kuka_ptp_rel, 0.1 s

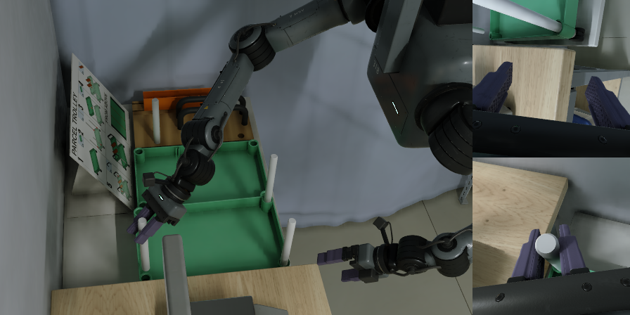R joints 58 11 -83 72 -18 -40 -98, 651 88 264, 69 34 -64, 44 -90 0, 23. L joints -65 -1 11 130 -33 -16 99, 191 191 186, 66 -36 -66, -69 8 -72, 94. Torso joints 588. Base. Camera 647 996 1519, -16 -66 -74, -98 17 6

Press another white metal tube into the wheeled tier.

R: PTP_REL {A1 -0.13, A2 -0.86, A3 -0.38, A4 -1.40, A5 0.65, A6 0.54, A7 -0.28}
R: GRIP(0.0)
L: PTP_REL {A1 0.07, A2 0.08, A3 0.09, A4 0.01, A5 -0.04, A6 -0.01, A7 0.11}
